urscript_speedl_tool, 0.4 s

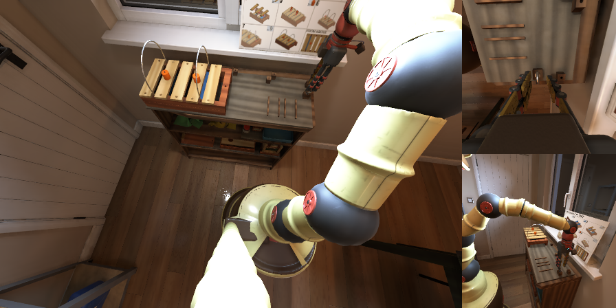R 368 532 547, -1 100 0, 13 0 99, 36. Base. Camera 628, 0 93 36, 100 0 0

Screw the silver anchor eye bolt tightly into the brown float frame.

speedl(in_tool([-0.005, -0.004, 0.015, 0.00, 0.00, 0.00]), a=5)
rq_move(185)
set_base([0.000, 0.000, 0.000])
